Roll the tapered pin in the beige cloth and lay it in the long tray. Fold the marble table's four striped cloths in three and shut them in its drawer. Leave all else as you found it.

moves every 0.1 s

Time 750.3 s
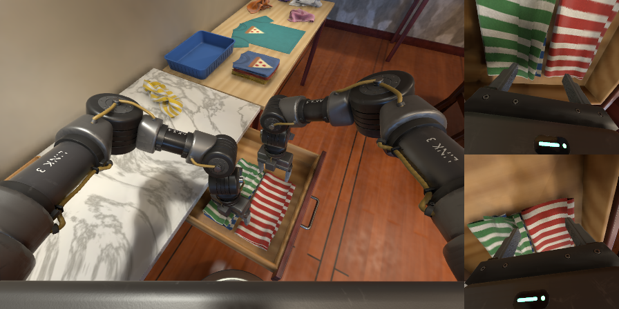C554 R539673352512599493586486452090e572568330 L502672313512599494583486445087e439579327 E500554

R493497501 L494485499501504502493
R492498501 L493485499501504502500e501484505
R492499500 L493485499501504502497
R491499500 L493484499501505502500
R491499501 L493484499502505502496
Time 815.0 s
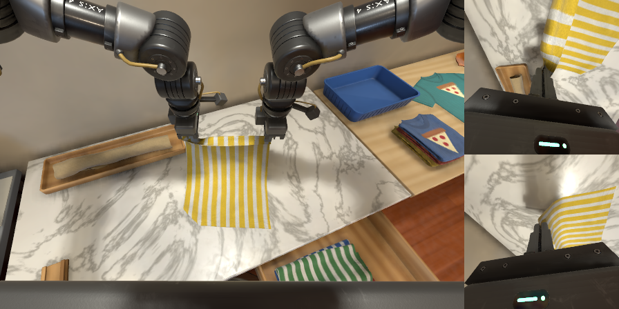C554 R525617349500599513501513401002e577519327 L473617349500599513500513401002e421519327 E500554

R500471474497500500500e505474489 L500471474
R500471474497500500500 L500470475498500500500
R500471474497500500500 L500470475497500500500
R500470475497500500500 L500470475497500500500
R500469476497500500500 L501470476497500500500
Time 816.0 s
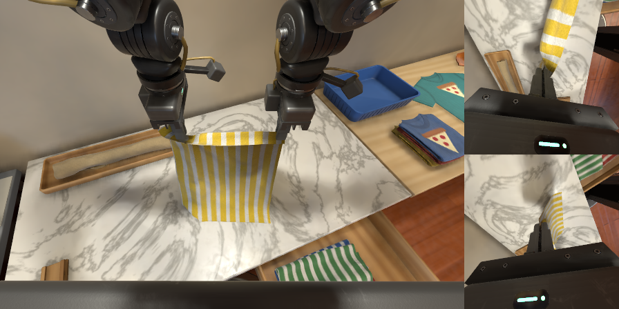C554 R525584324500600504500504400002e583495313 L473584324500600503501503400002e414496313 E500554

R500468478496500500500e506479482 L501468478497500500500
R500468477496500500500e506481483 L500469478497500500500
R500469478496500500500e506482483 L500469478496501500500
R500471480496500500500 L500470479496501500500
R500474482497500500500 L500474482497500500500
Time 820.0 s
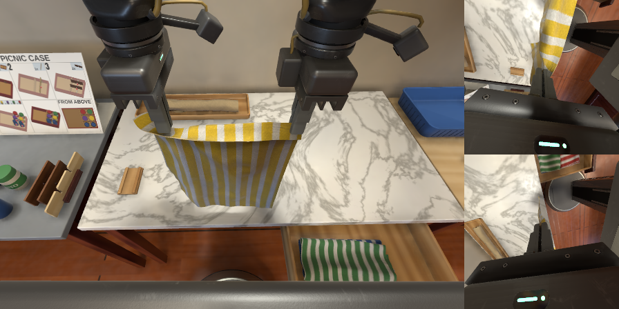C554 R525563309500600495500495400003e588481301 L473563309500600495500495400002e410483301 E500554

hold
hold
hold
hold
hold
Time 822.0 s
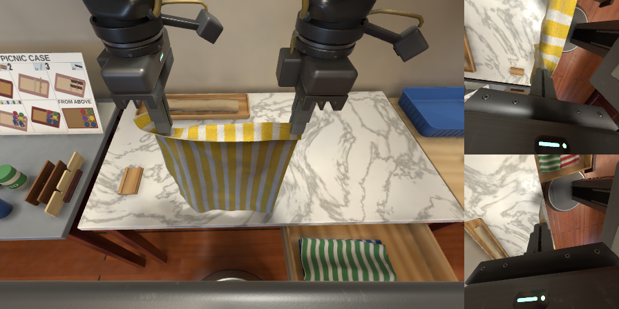C554 R525563309500600495500495400003e588481301 L473563309500600495500495400002e410483301 E500554

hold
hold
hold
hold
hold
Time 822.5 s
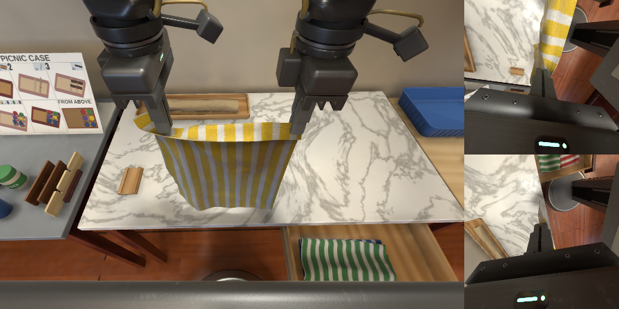C554 R525563309500600495500495400003e588481301 L473563309500600495500495400002e410483301 E500554

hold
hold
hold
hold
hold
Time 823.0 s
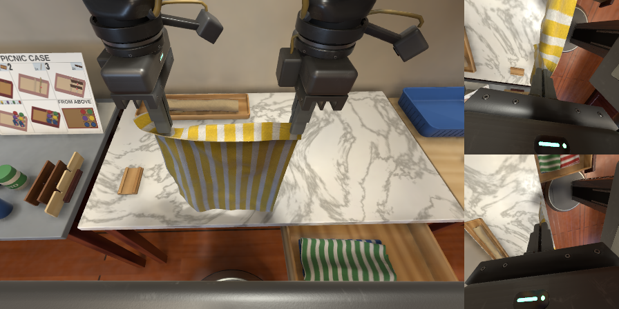C554 R525563309500600495500495400003e588481301 L473563309500600495500495400002e410483301 E500554

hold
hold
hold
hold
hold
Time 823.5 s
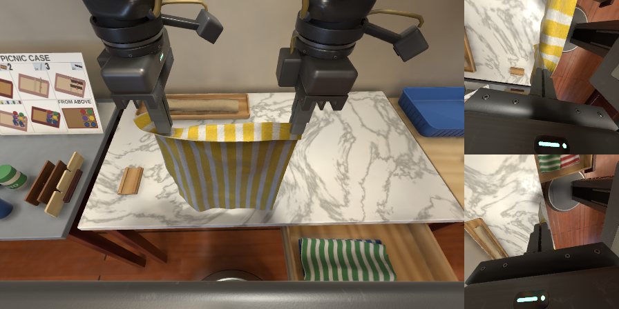C554 R525563309500600495500495400003e588481301 L473563309500600495500495400002e410483301 E500554

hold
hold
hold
R500502493498500500500 L500502493498500500500
R499504485495500500500 L499504485495500500500
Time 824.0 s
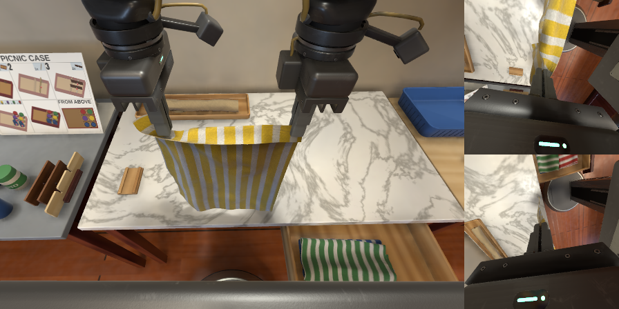C554 R525563307500600493500493400003e588482301 L473563307500600493500493400002e410483301 E500554

R499506479493500500500 L498506479493500500500
R499507476492499500500 L498507476492500500500
R499508474492499500500 L499508474491500500500
R499508474491500500500 L499509474491499500500
R499509477491500500500 L499510476491499500500
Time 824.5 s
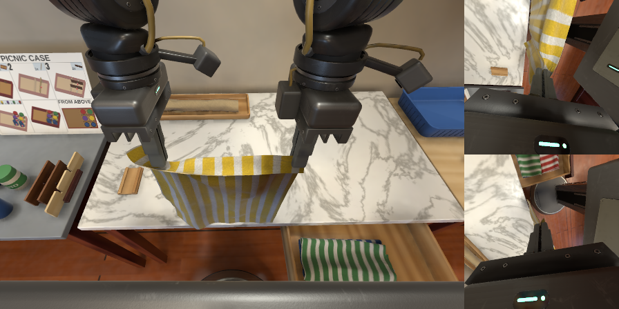C554 R525567295500598479500479402003e589486305 L472567295500598479501479402002e407487304 E500554

R500512480491500500500 L499512479492500500500
R499515485494500500500e500511510 L499515485494500500500e498511509
R500519489497500500500e497510510 L499519489496500500500e500511509
R500522493498500500500e496512511 L499522493
R500524496 L500523496499500499500
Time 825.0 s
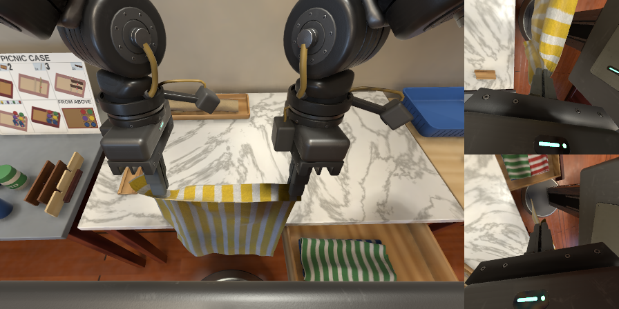C554 R525577288501596471500471404003e588492311 L471577288500596471500471404002e407494310 E500554

R500525499499500500500 L500525499
R500525500499500500500 L500526499499500500500
R500525499499500500500 L500525499
R501524498 L500524499499500500500
R501522498499500500500 L500522498499500500500
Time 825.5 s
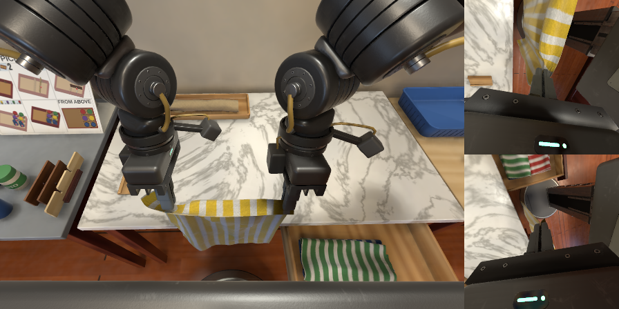C554 R525590288501595470500470405003e584501318 L471590287500595469500469405002e410503317 E500554

R500517499 L500517499
R500509500 L500509500
R500503500 L500503500
hold
hold
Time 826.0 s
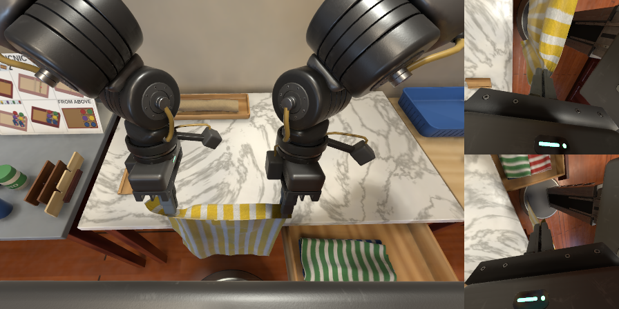C554 R525594288501595469500469405003e583505320 L472594287500595470500470405002e412507319 E500554

hold
hold
hold
hold
hold
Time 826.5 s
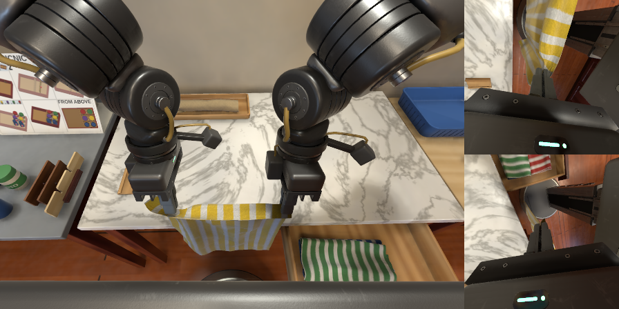C554 R525594288501595469500469405003e583505320 L472594287500595470500470405002e412507319 E500554

hold
hold
hold
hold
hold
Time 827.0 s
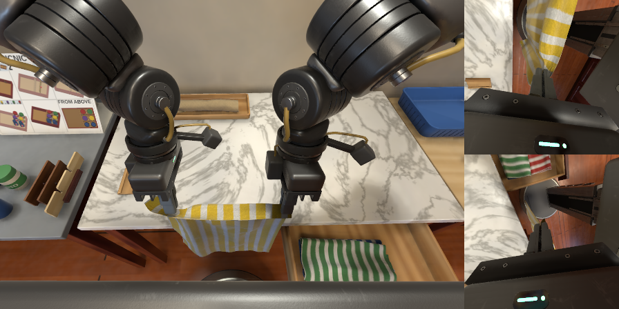C554 R525594288501595469500469405003e583505320 L472594287500595470500470405002e412507319 E500554

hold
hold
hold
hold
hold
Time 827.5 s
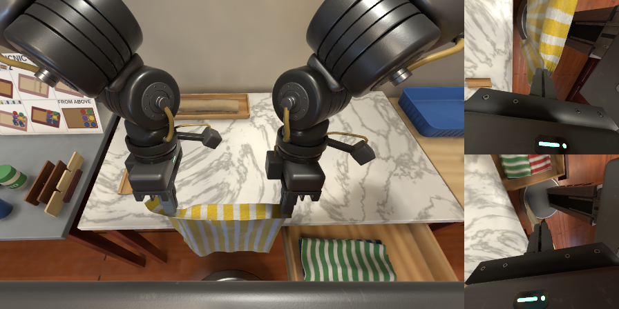C554 R525594288501595469500469405003e583505320 L472594287500595470500470405002e412507319 E500554

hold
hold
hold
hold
R500501506 L500501506
R500502513501500500500 L500502513
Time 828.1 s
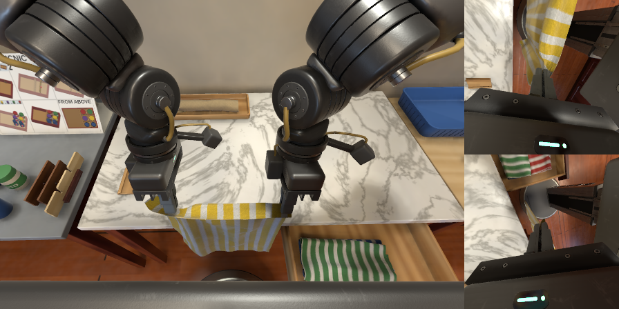C554 R525594289501595469500469405003e583505320 L472594288500595470500470405002e412507320 E500554

R500504519 L499504519501500500500
R500505523502500501500 L499505523502500500500e499500500
R500505525502500500500 L500505525502500500500
R500504525503500500500e498499500 L500504524502500501500
R500505524e498499500 L500505524503500501500
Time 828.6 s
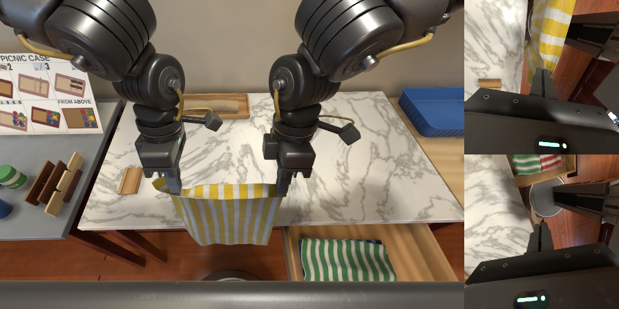C554 R524596299500596471500471404003e584507321 L471596299500596471500471404002e411508320 E500554

R500505524502500500500 L500505524
R500506524502500500500 L500506524502500500500
R499507524503500500500 L499507524502500500500
R500509523503500500500 L500509523503500500500
R500511522503500500500 L500511522503500500500
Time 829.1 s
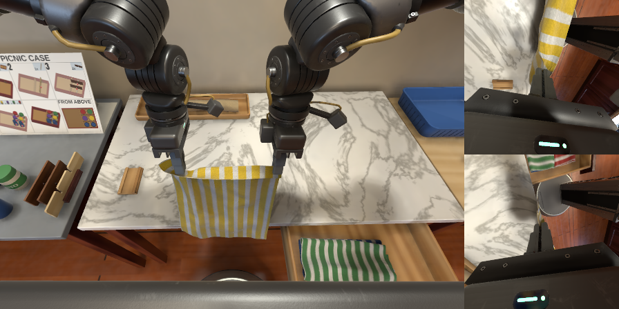C554 R524600313500597476501476403003e582509322 L471600313500597475501475403002e413511321 E500554

R500513521503500500500 L500513521503500500500
R500514521503500500500 L500514520503500500500
R500514520502500500500 L500515520503500500500
R500515520503500500500 L500515520503500500500
R500515520503500500500 L499515520503500500500e506507504
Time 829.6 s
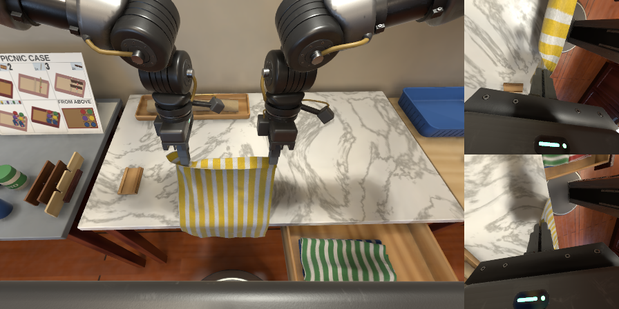C554 R524607324500598480501480402003e580514325 L471608324500598480500480402002e415516324 E500554

R500515520503500500500 L500515520503500500500e506507504
R500514520503500500500 L500515520e506508504
R500515520503500500500 L500515520503500500500
R499515520503500500500 L500514520503500500500
R500514520503500500500 L500514519503500500500
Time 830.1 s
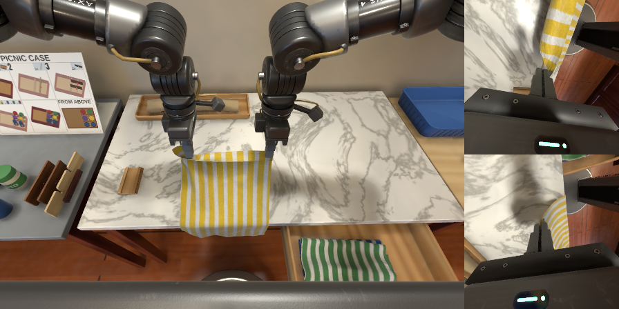C554 R524615335500599484501484401003e577519327 L471615334500599484500484401002e418520326 E500554

R500513519503500500500e494506503 L499514519503500500500
R500513517e494506503 L500512518503500500500
R500512516503500500500e495508503 L500511517
R500511517503500500500e496509503 L500512516502500500500
R500511517503500500500e495506502 L500511516503500500500
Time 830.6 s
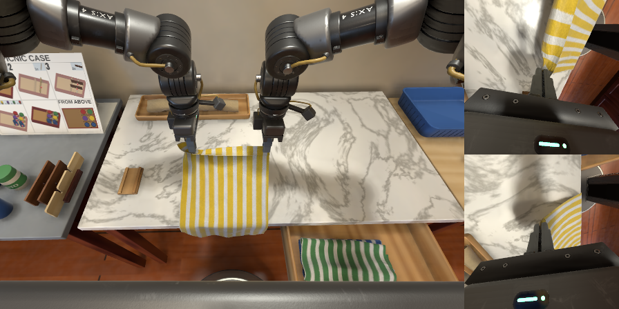C554 R524622344500599489501489401003e574524329 L471622344500599488500488401002e421525328 E500554

R500512517 L500511517503500500500
R500511517502500500500 L499512517503499500500
R500511517503500500500 L500512517
R500511517503500500500 L500511517503500500500
R500511517503500500500 L500510517
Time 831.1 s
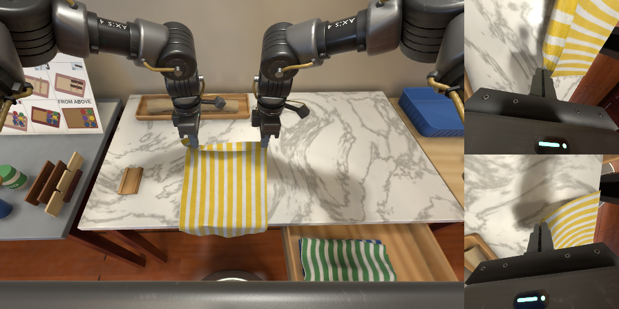C554 R524628353500600492501492400003e570528330 L471628353500600492501492400002e424530330 E500554

R500509517 L500509517503500500500
R499508516502500500500 L500508516
R499506514502500500500 L500507514502500500500
R500505514502500500500 L500505514502500500500
R501505514502500500500 L500504514
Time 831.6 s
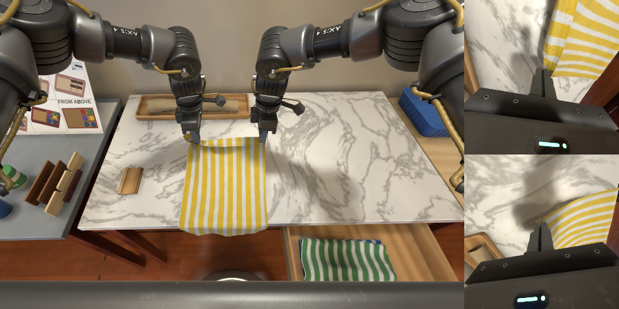C554 R524632362500600495501495400003e567532331 L471633361500600495501495400002e428533331 E500554

R500505514502500500500 L500504514502500500500
R500505514502500500500 L500505514
R500504514502500500500 L500505514502500500500
R500504514502500500500 L499504514502500500500
R500504514502500500500 L499504514
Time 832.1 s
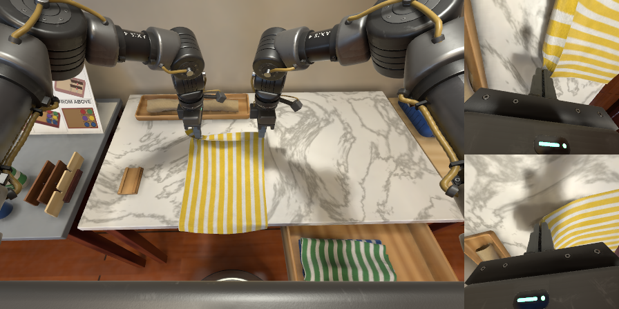C554 R524635369500600498501498400003e563535332 L471635369500600498501498400002e431536331 E500554

R500504513 L500504513502500500500
R500503512502500500500e497509501 L500504512
R500502507 L500502507
hold
R500500500
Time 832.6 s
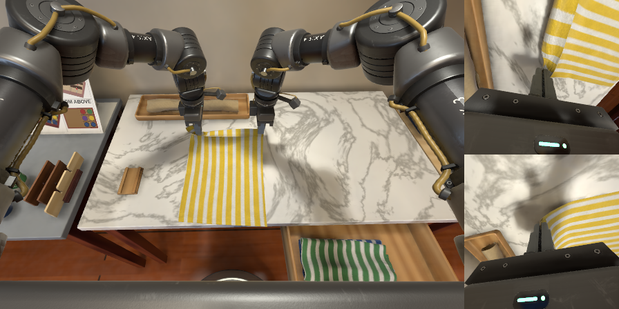C554 R524636374500600500501500400003e561538332 L471637373500600499501499400002e434538332 E500554

hold
hold
hold
R500500504501500500500 L500500503502500500500
R500499508502500500500 L500499504503500500500
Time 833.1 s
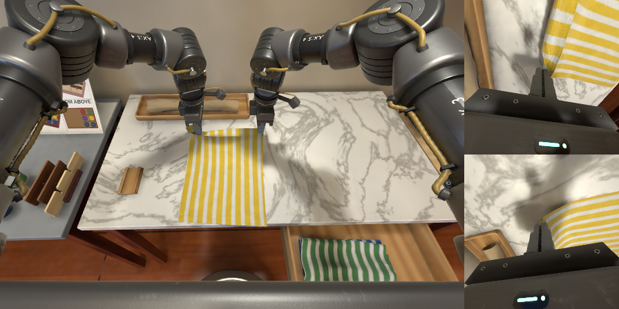C554 R524636375500600501501501400003e561539332 L471636374500600501500501400002e434538332 E500554

R500499510503500500500 L500499505503500500500e501494499
R500499510504500500500 L500499505503500500500e501494499
R501499510504500500500 L500499505504500500500e499498500
R501499509503500500500 L500498504504500500500e496499500
R500500506502500500500
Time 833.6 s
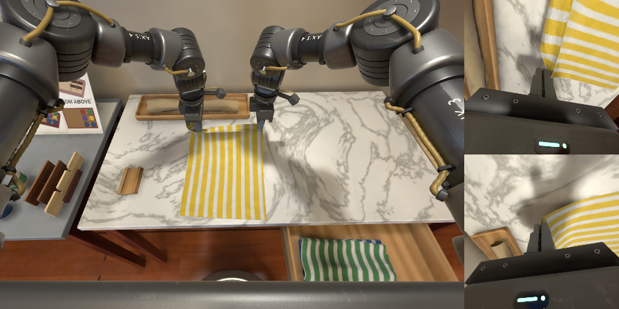C554 R524636380500600506501506400003e560539332 L471636376500600507500507400002e433537332 E500554

L499500501
hold
hold
hold
hold
R500501494499500500500 L500502497499500501500
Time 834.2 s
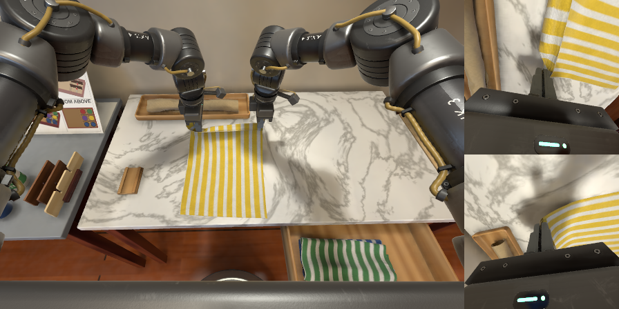C554 R524636380500600507501507400003e560539332 L471636376500600507500507400002e433537332 E500554

R501503488 L500505494498500501500
R501504484498500500500 L500508492498500500500
R501505482497500500500 L501509490498500500500
R500507482 L500509489498500500500
R500508482498500500500 L500509489498500500500
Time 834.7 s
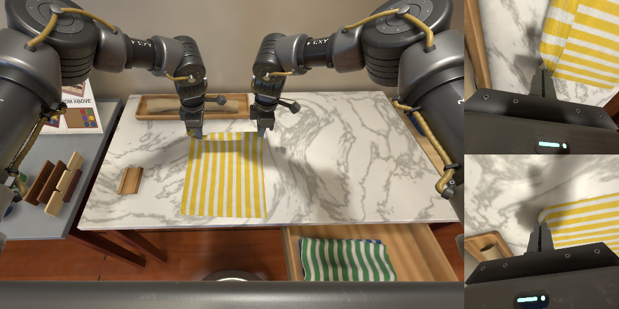C554 R524639371500600503501503400003e564539332 L471640372500600503500503400002e433539332 E500554

R500508483498500500500 L500509489498500500500
R500509484498500500500 L500509489498500500500
R500510484498500500500 L500510488498500500500
R500510485 L500510488
R500510487 L500509490
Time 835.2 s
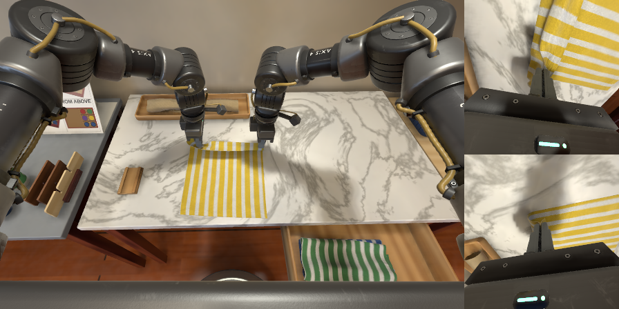C554 R524644363500600500500500400003e567542332 L471645366500600500500500400002e431542332 E500554

R500511488 L500509490
R500511488 L500509491
R500511488 L500510491
R500511489e500503500 L500510491
R500510491e500504500 L500509491
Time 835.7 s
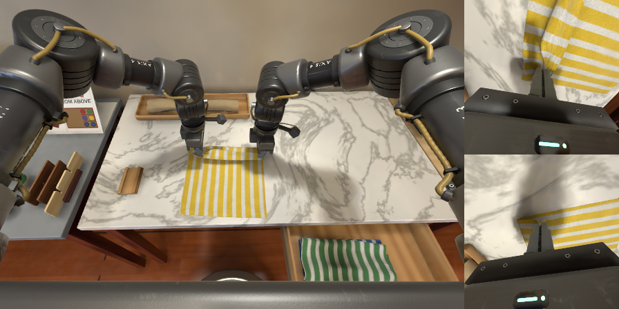C554 R524650357500600500501500400003e569545333 L471651361500600500500500400002e429545332 E500554

R500509492e502506500 L500508492
R501509492e502506500 L500508494
R501510492 L500509494
R500509493 L500508494
R500509493 L500508494
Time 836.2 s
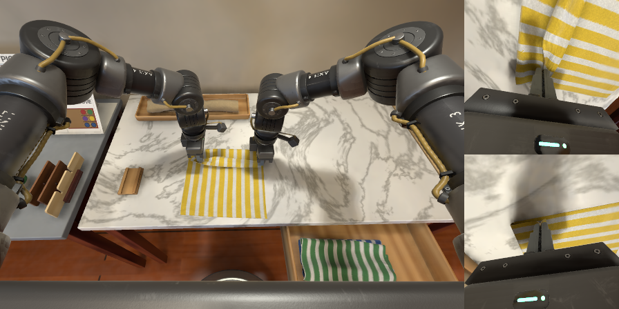C554 R524655353500600500500500400003e569549333 L471656358500600500500500400002e429549332 E500554

R500508494 L500507495
R500505496
L500502499
hold
hold
R500500500
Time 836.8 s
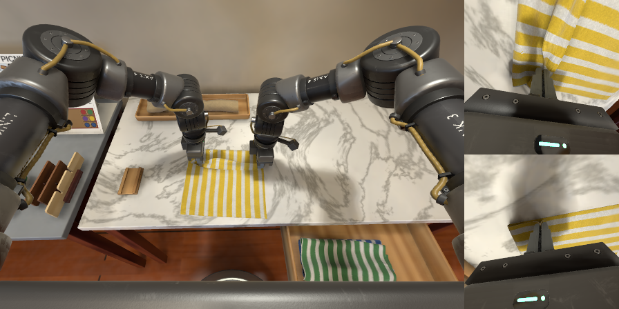C554 R524657352500600500501500400003e570551333 L471657357500600500500500400002e429550332 E500554

R500502500 L500501500
R500504500 L500503500
R500505500
R500504500 L500502500
R500504500
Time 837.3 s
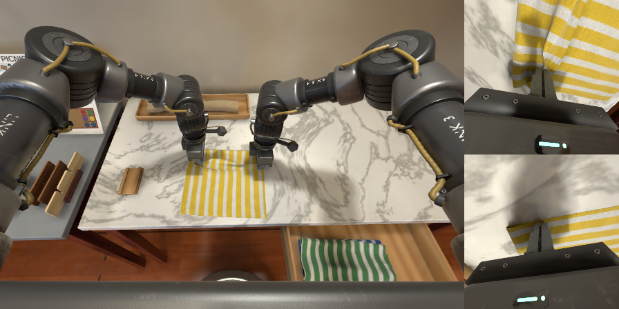C554 R524659352500600500501500400003e569552333 L471658357500600500501500400002e429551332 E500554

R500503500
R500502500
R500501500
R500501499
R500502499500500500510 L500500499500500500510
R500501499 L500500498
